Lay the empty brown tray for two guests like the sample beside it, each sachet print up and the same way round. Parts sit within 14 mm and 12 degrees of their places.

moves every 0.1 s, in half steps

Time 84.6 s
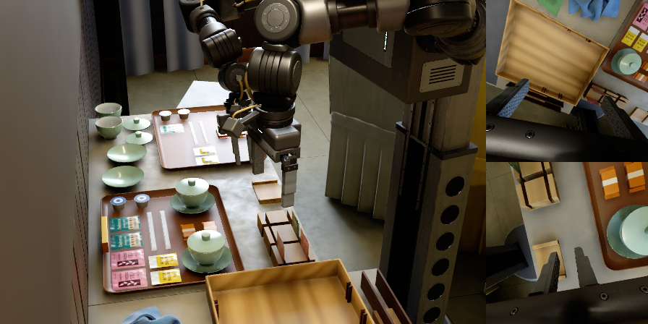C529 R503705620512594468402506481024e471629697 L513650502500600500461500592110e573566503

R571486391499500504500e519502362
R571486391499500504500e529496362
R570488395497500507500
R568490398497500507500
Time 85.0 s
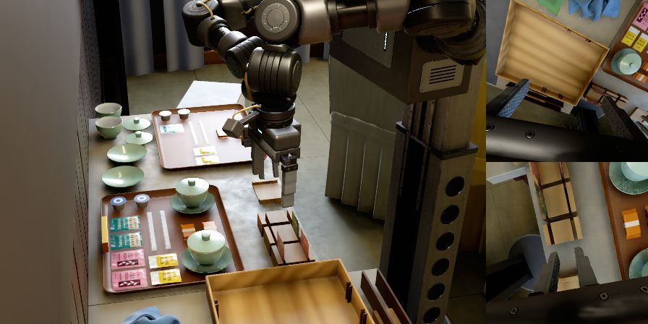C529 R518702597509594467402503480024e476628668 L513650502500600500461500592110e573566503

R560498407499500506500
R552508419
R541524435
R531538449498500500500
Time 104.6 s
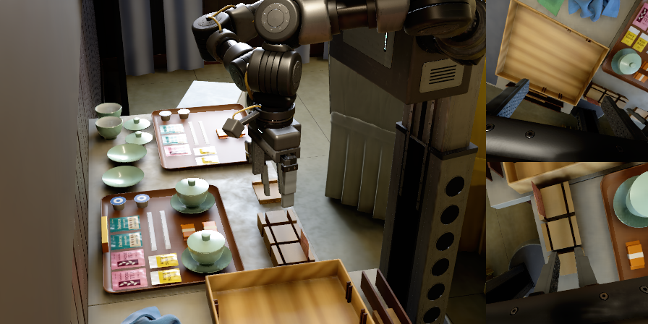C529 R520702578509594467402503481023e483633656 L513650502500600500461500592110e573566503

R566492406497500507500e562484399
R561500413e565490411
R553510425498500502500
R541528439
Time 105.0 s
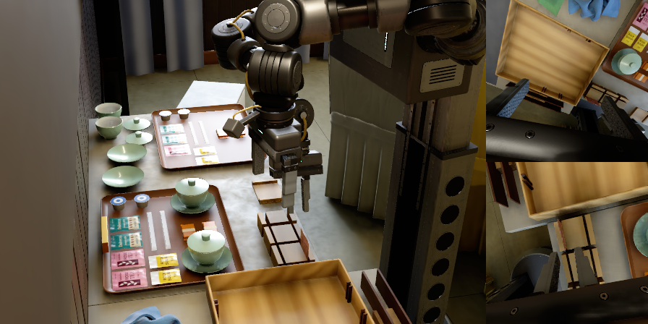C529 R532703561507594467402500481023e495631637 L513650502500600500461500592110e573566503

R528538456
R512528477
hold
R500500502
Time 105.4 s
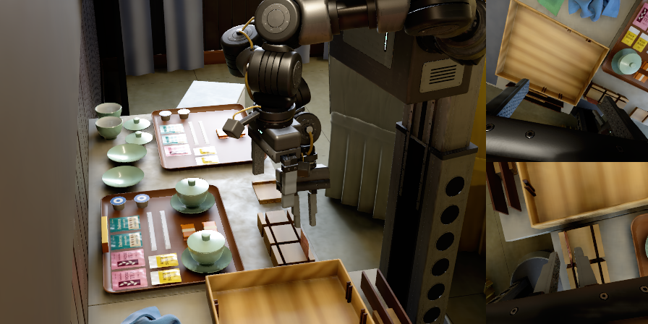C529 R534708556506594466402500481023e501634632 L513650502500600500461500592110e573566503

hold
R500502500
R501514494
R502526491500500500492
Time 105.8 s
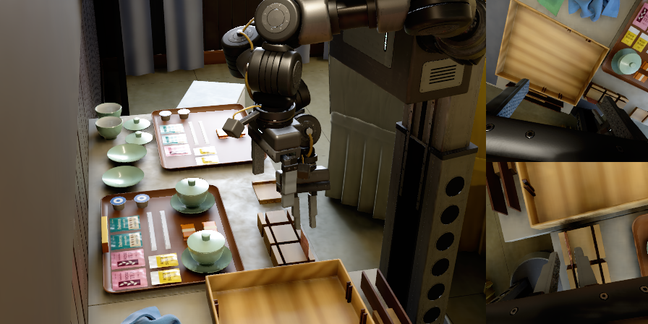C529 R535710556507594466402500481023e502634632 L513650502500600500461500592110e573566503

R502530491
R502526491
R502524491
R500520492
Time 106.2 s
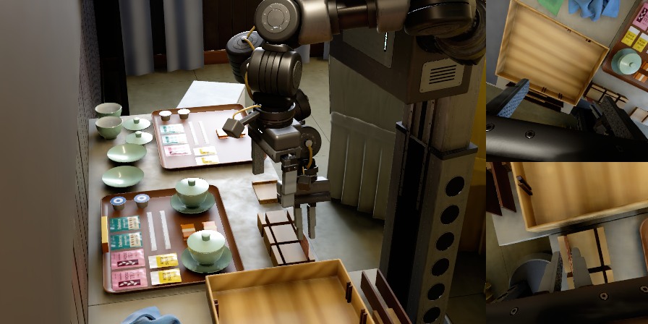C529 R535715554507594466402500481015e504638631 L513650502500600500461500592110e573566503

R501512496
hold
hold
R500500500500500500484
hold
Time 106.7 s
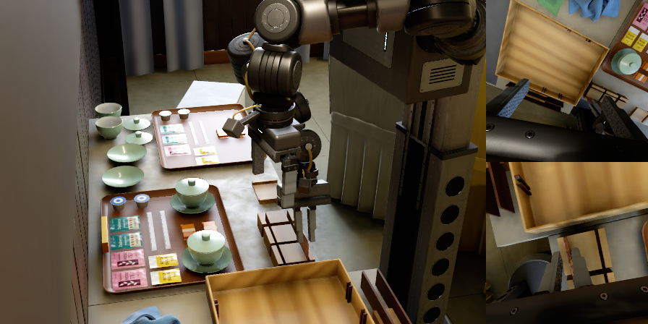C529 R535717554506594466402500481015e505638631 L513650502500600500461500592110e573566503

hold
hold
hold
hold
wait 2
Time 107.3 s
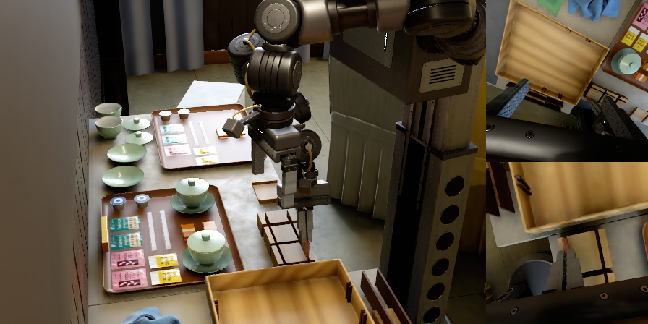C529 R535717553507594466402500481002e505638631 L513650502500600500461500592110e573566503

R500476502500500500506
R499452504
R492436514
R485434527e464460515
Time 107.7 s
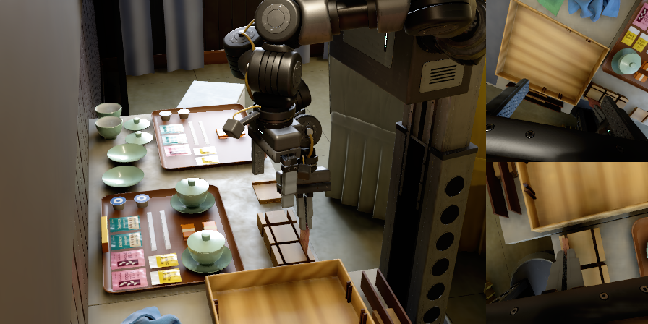C529 R534707555506594466402500481002e503634631 L513650502500600500461500592110e573566503

R462448560e441468544
R442464592502500498500
R429484609503500493500
R426496614502500491500
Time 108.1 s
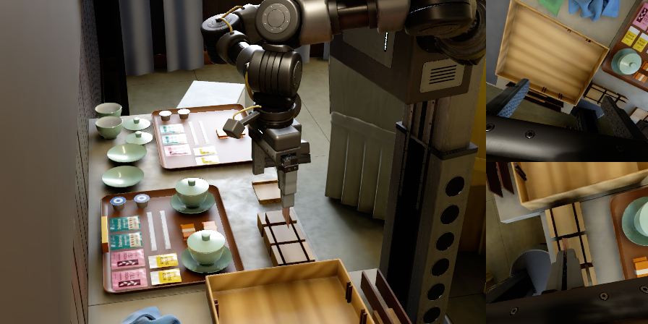C529 R523700574508594467402502481002e489630645 L513650502500600500461500592110e573566503

R424504616502500491500
R428506613503498493500
R428508613503498493500e449502628
R428508613501500494500e457496630
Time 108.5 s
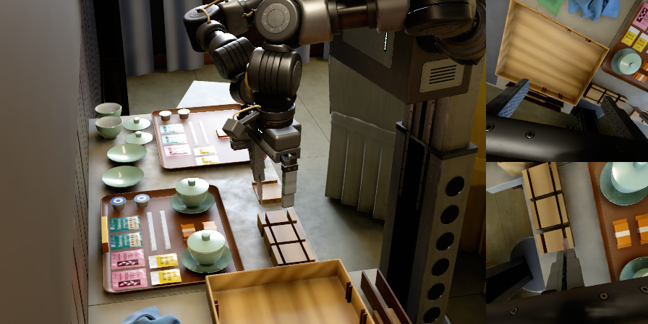C529 R510701594513594468402506480002e476632671 L513650502500600500461500592110e573566503

R426506614501500494500
R426506614501500494500
R428506613503500493500
R429506611503500493500
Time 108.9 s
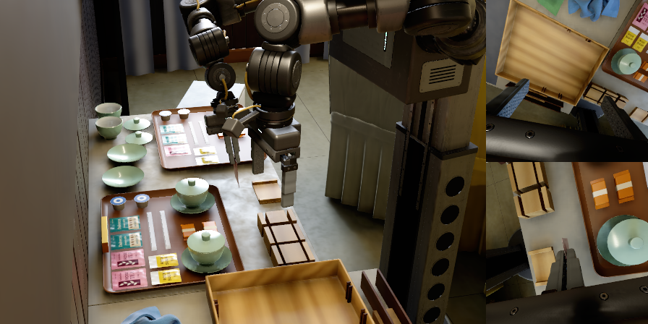C529 R493703621517593468403511480002e471631699 L513650502500600500461500592110e573566503

R427506611
R425506612501500496500
R427506611501500494500
R425506612503500493500e514472587
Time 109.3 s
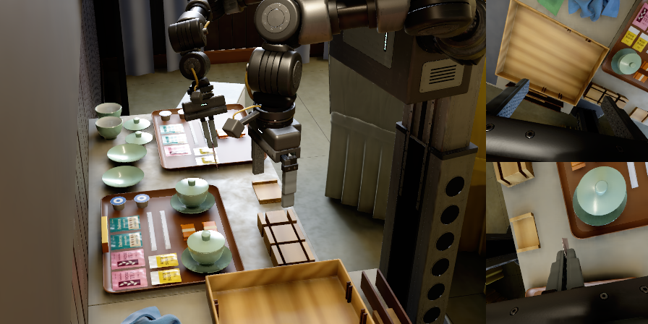C529 R479704644521593469403516480002e474629722 L513650502500600500461500592110e573566503

R427508611503500493500
R429510609503500493500
R439518597501500494500
R446526581501500496500
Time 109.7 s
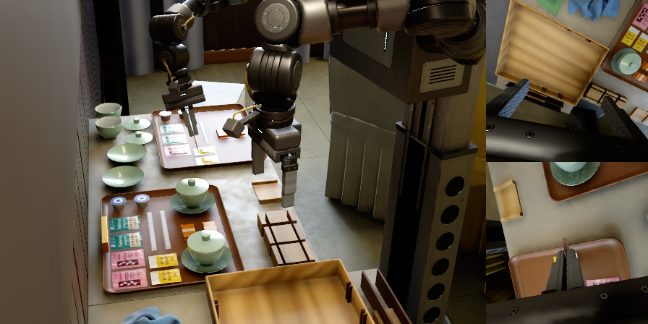C529 R465707665526592470404520480002e477625735 L513650502500600500461500592110e573566503

R464540558
R476550537
R489546516
R497534505500500502525
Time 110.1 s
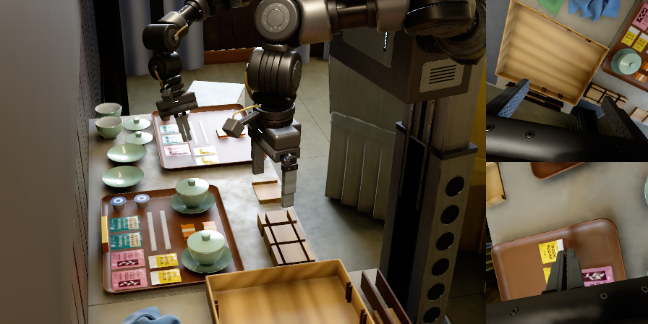C529 R461716672526592470404521480002e479628737 L513650502500600500461500592110e573566503

R500516500
R502506500
hold
hold
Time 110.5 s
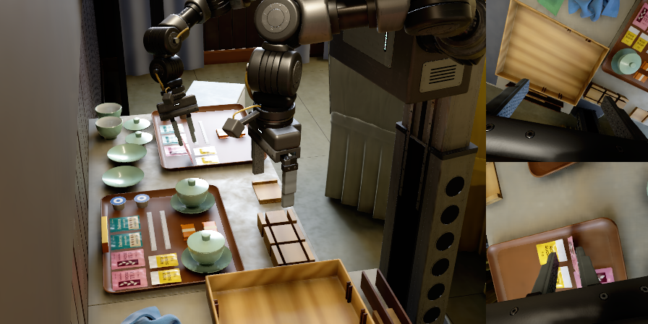C529 R461717672525592470404520480027e479629736 L513650502500600500461500592110e573566503

hold
R498500500
R486506499
R471514495
R464522494
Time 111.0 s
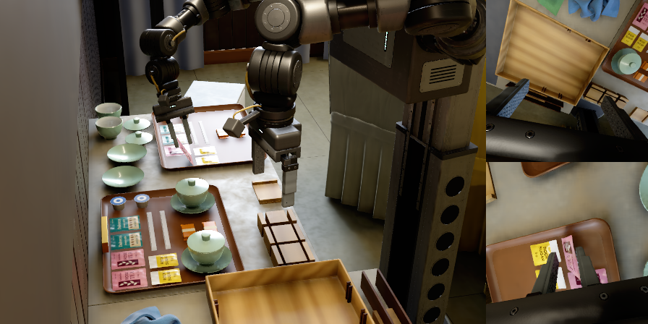C529 R458719672525592470404520480027e478629734 L513650502500600500461500592110e573566503

R466524494
R469528496
R471528497
R473530499
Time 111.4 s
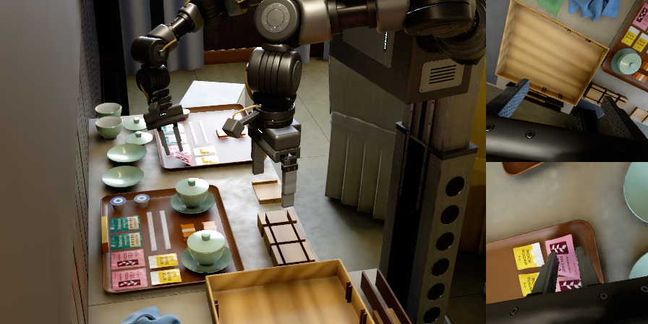C529 R450725671526592470404520480027e476632726 L513650502500600500461500592110e573566503

R475528499
R486518499
hold
hold
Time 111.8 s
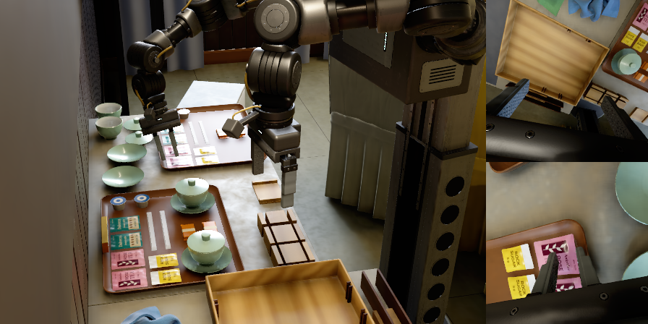C529 R448728671526592470404520480027e475634722 L513650502500600500461500592110e573566503

hold
R500500500
R495490505500502500500
R489472516500502498500
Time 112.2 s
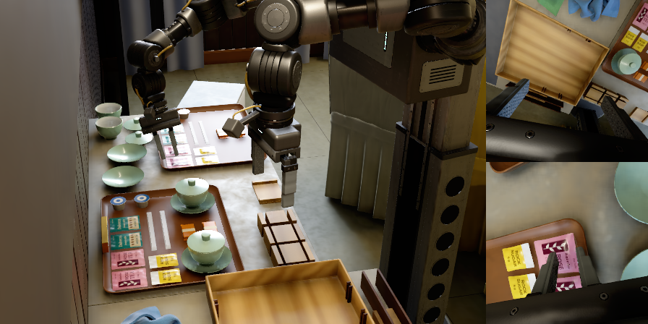C529 R447727672525592470404520481027e475634722 L513650502500600500461500592110e573566503

R488464521497514494494
R493476516492534489500
R496490509487548484500
R493494507486552482500
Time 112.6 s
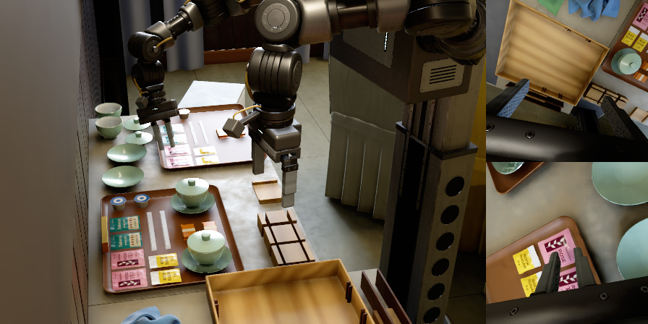C529 R446722675524588458404528503021e477633729 L513650502500600500461500592110e573566503

R491494508486552482500
R489494508487552484500e529514556
R490496510487554484500
R488496514487554484500
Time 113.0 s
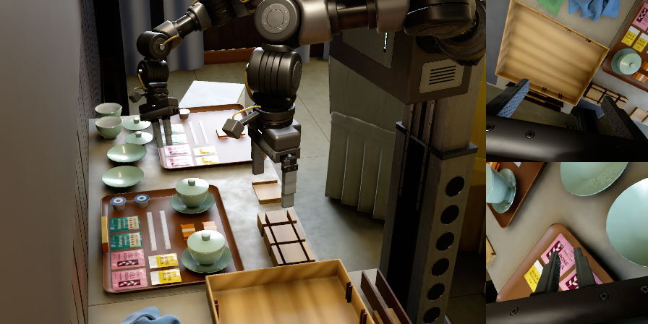C529 R443721676515581443415540535021e483636740 L513650502500600500461500592110e573567503

R489496516485554483500
R486496515485552483500
R486496515487552484500
R485496515487552484500
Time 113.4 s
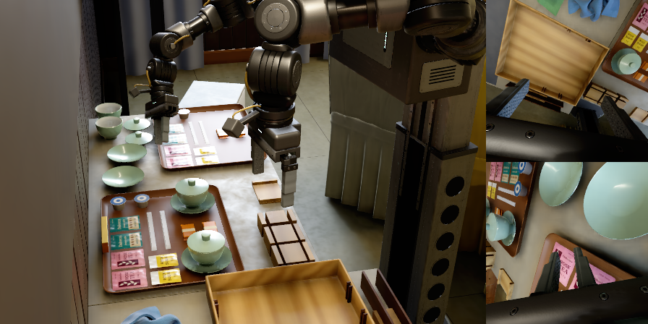C529 R441720680500574432439554558021e491641750 L513650502500600500461500592110e573566503

R487496517487552484500
R487496519487552484500
R485496519487554484500
R485498519486554482500
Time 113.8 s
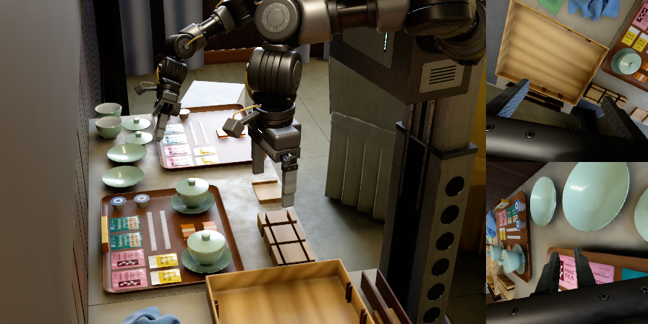C529 R438720684482568429471565570021e500644759 L513650502500600500461500592110e573566503

R485498519485554483500
R486498521487552484500e536504530
R486498521487552484500e531502527
R485498519487552484500
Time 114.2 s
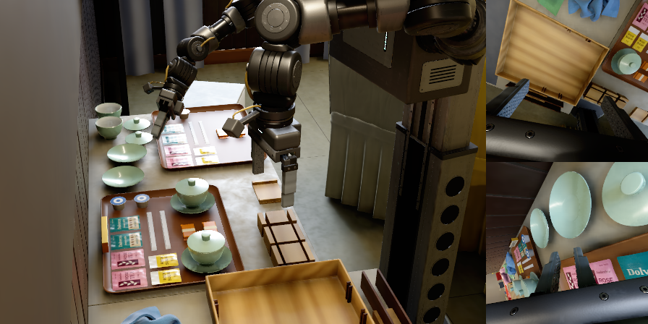C529 R435719688464564433505574567021e507646764 L513650502500600500461500592110e573566503

R487500519487554484500
R487500517487554484500
R488502514487554484500
R490502514487552484500
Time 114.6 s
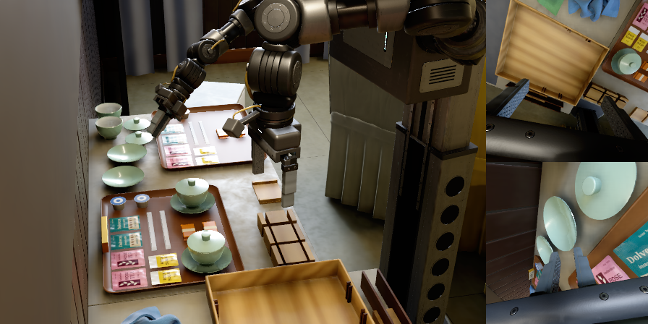C529 R432719691447564444537577552021e512648767 L513650502500600500461500592110e573566503

R488510512490542488500
R482524512495524493500
R483528507497510496500
hold
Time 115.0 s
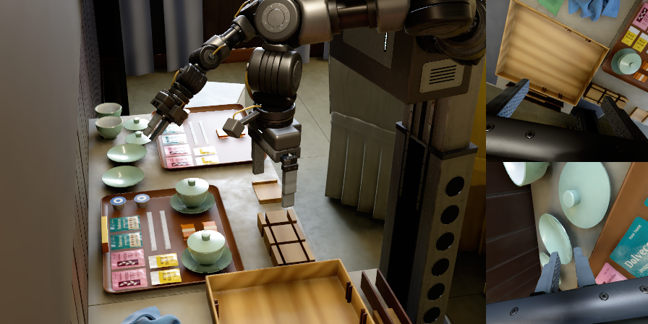C529 R429724694442564450549577542021e513652766 L513650502500600500461500592110e573566503

hold
hold
R502500500
R495506497
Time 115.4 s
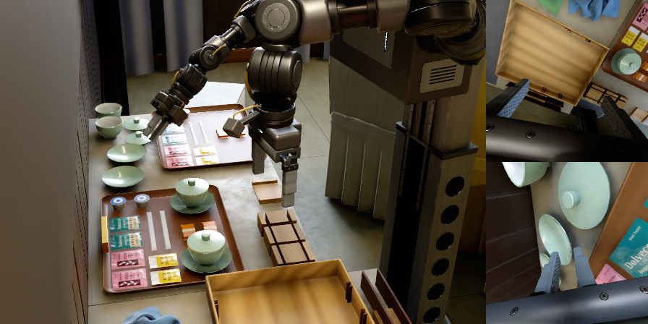C529 R429723694442564450549577542021e513652765 L513650502500600500461500592110e573566503

R486514490
R481520485
R483518485
R485516486
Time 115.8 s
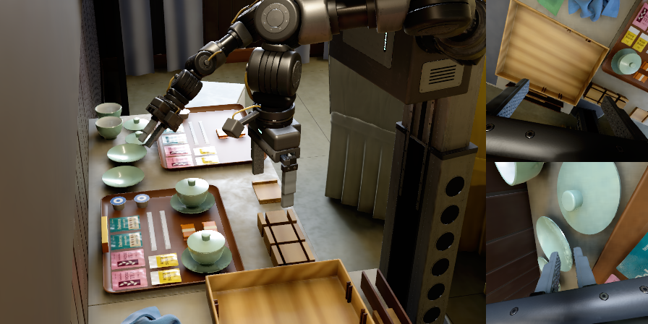C529 R426727691442564450549577542021e512656761 L513650502500600500461500592110e573566503

R486514488
R490512490
hold
hold
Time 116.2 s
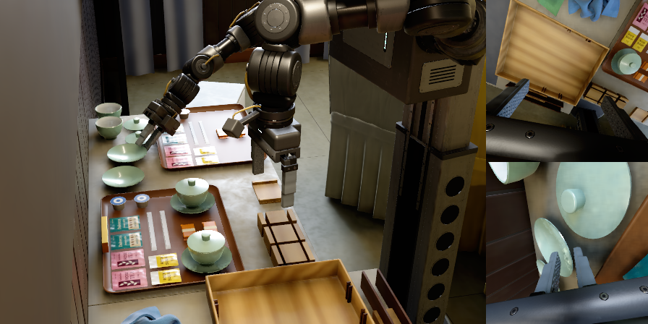C529 R424729689442564450549577542021e510658758 L513650502500600500461500592110e573566503

hold
R500500500500500500492
hold
R500500500500500500492
R500500500500500500494
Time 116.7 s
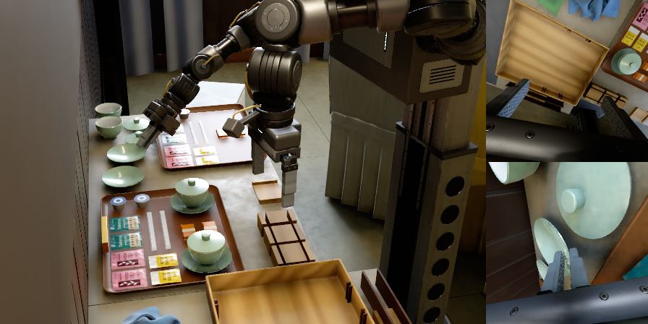C529 R424729689442564450549577542010e510658758 L513650502500600500461500592110e573566503

R500498500500500500496
R500498500500500500497
hold
hold
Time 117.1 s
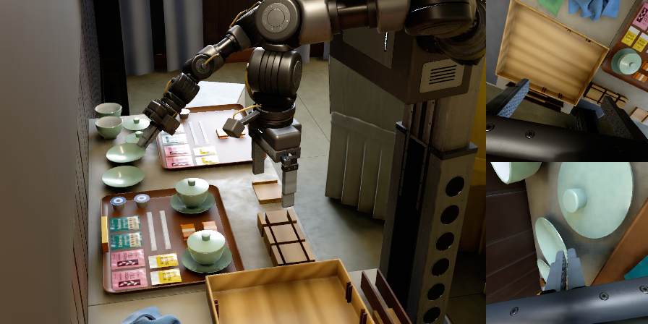C529 R424729689442564450548577542004e510658758 L513650502500600500461500592110e573566503

hold
hold
R502478500e494480509
R505454503
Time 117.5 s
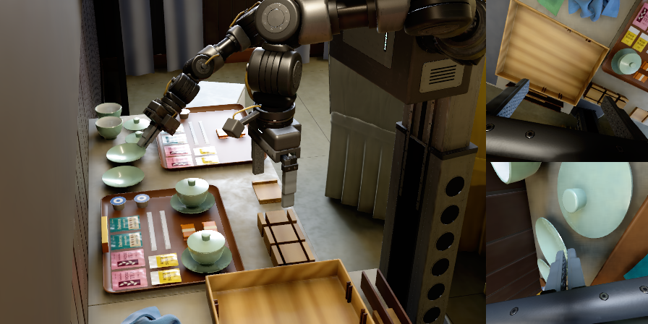C529 R424728689442564450548577542004e510657759 L513650502500600500461500592110e573566503

R520438510
R542440517500496500500
R563450521500486500500
R577466518500474500497
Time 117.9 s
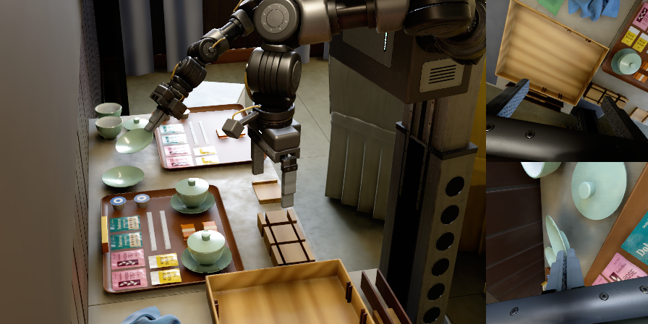C529 R431716692444564448547576544003e513647768 L513650502500600500461500592110e573566503

R574480513498460500500
R562488507498448500500
R564494506500442500500
R571496509500442500500
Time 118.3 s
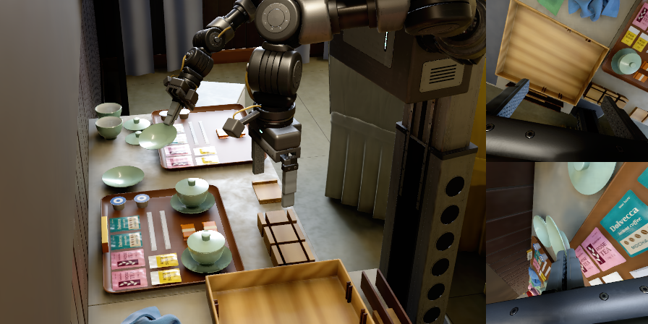C529 R446713694464564433530577557002e515638774 L513650502500600500461500592110e573566503

R584496513500442500500
R588496514498444500500
R588498514498442500500
R584498515500442500500
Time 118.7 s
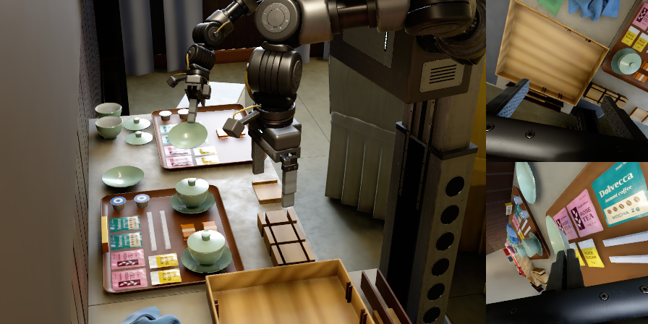C529 R463713696493564424505577564002e515633776 L513650502500600500461500592110e573566503

R576502512500442500500
R567504512500442498500
R561504509500446498500
R558506507500450500500
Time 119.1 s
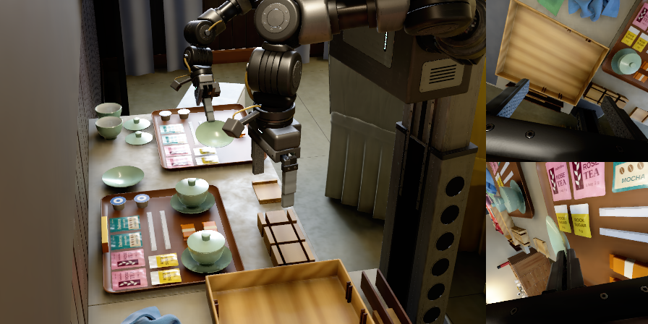C529 R478713699523564427480576561002e511633773 L513650502500600500461500592110e573566503

R565520502500468500500
R569532499
R552538496
R526536495498500500500
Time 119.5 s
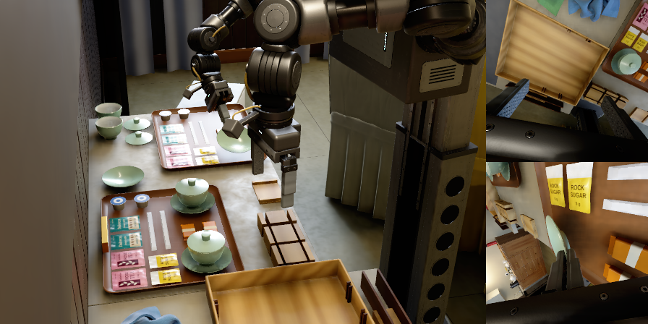C529 R490719699533565431472576558002e511635773 L513650502500600500461500592110e573566503

R505534495
R499530496
R500528498
R502528500502500500520e492512489
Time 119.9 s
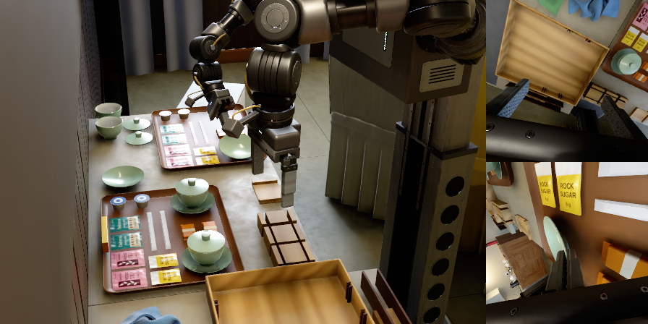C529 R491725698534564430472577557003e511640771 L513650502500600500461500592110e573566503

R504522499
hold
hold
hold
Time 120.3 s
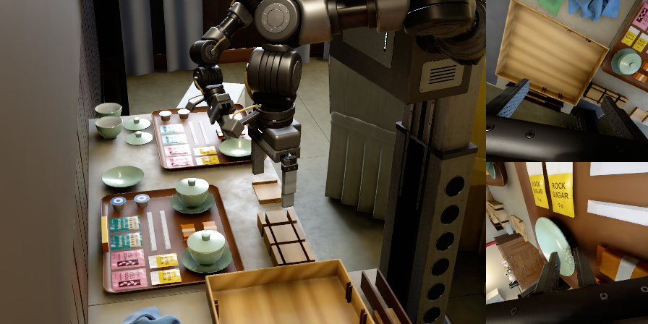C529 R491728698534564431472577558023e510641770 L513650502500600500461500592110e573566503

hold
R490480514
R478462524
R454448507
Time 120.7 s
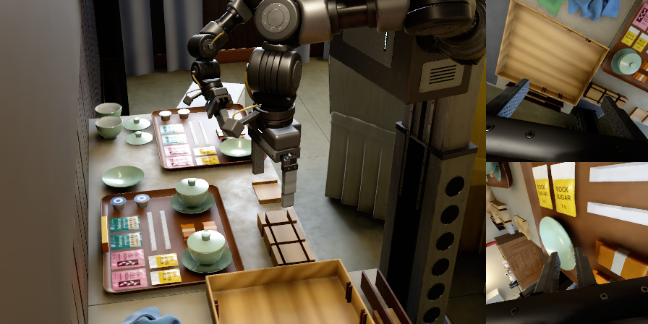C529 R489723701534564431472576558023e510638771 L513650502500600500461500592110e573566503

R437448479500506500500
R436462463500524500500
R446480461500544500500
R450492461500556500500
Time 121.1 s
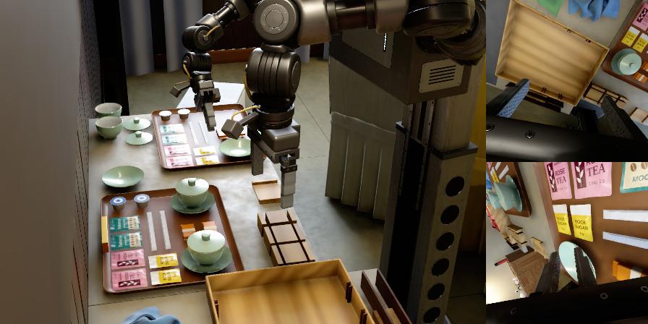C529 R476716694519565426485576563023e509636771 L513650502500600500461500592110e573566503

R445492455498560502500
R435494445498562502500
R423496435498562500500
R418498430498560500500
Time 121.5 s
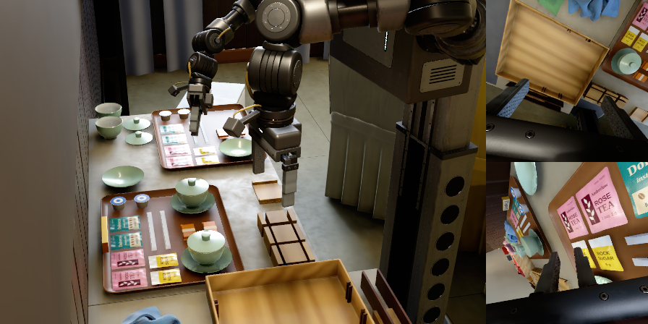C529 R462715683487564425511577563023e514640773 L513650502500600500461500592110e573566503

R420500434500560500500
R426500441500560500500e491550465
R434500449500560502500
R442502460500560502500
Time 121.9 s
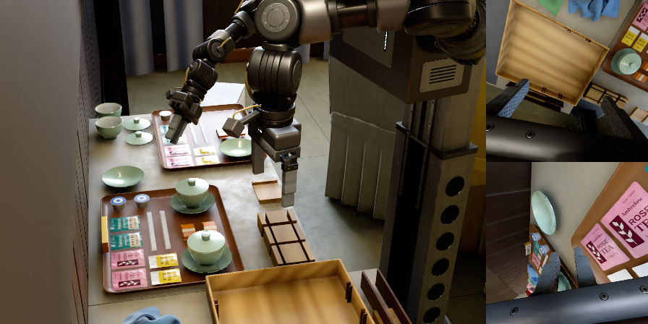C529 R447715672457564436536577553023e512650766 L513650502500600500461500592110e573566503

R451506465500558500500
R450512461500542500500
R448520453500524500500
R450534452500510502500
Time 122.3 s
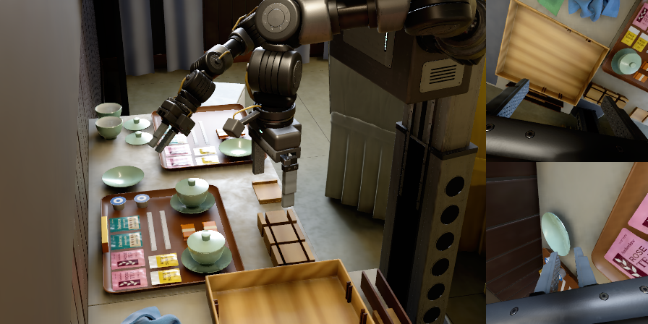C529 R436718664443564449548577543023e510661755 L513650502500600500461500592110e573566503

R460542459
R475530476
R490510492
hold
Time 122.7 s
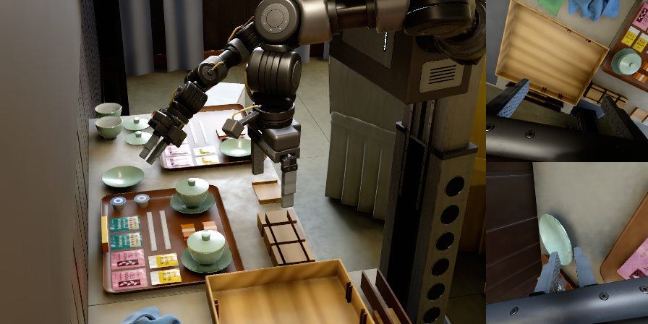C529 R431723659442564450548577542023e508667746 L513650502500600500461500592110e573566503

hold
R493510493
R483520487500500500497
R481522483
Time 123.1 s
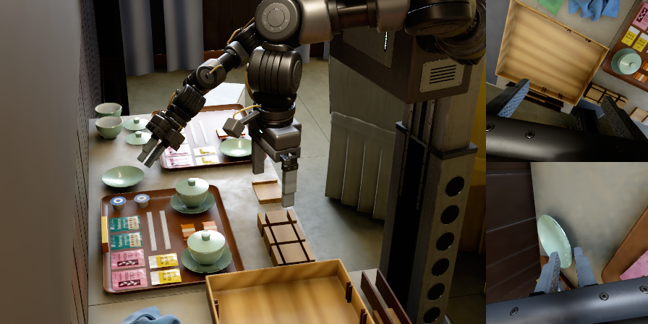C529 R429726658442564450548577542023e507668744 L513650502500600500461500592110e573566503

R483516487e488504480
R488514488
R488514490
hold
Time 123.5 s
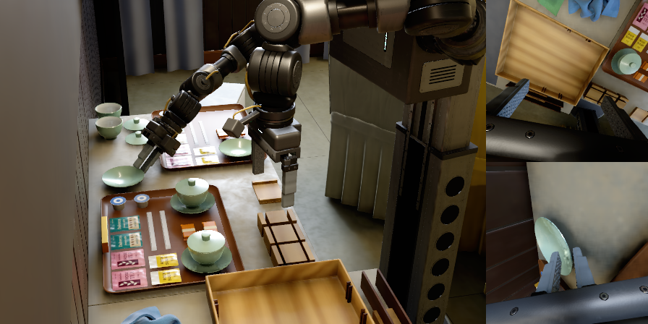C529 R426729655442564450548577542020e505669740 L513650502500600500461500592110e573566503

R497502496
hold
R500500500500500500492
hold
hold
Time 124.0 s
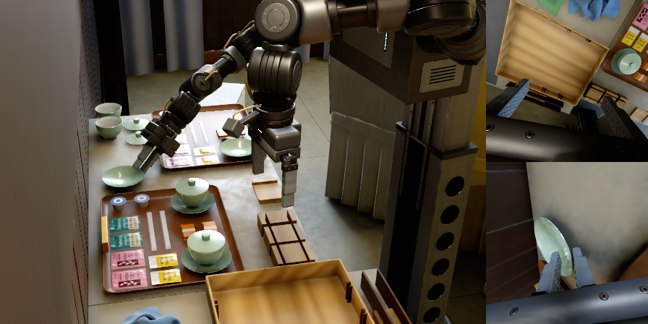C529 R426729655442564450548577542013e505669739 L513650502500600500461500592110e573566503

R500500500500500500494
hold
R500498500500500500497
hold
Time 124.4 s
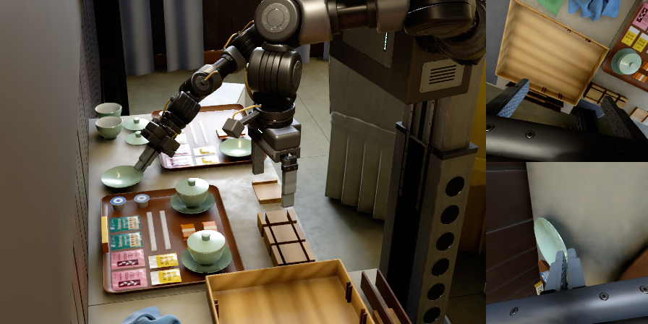C529 R426729655442564449548577542004e505669739 L513650502500600500461500592110e573566503

hold
hold
hold
R502478502
R503454504
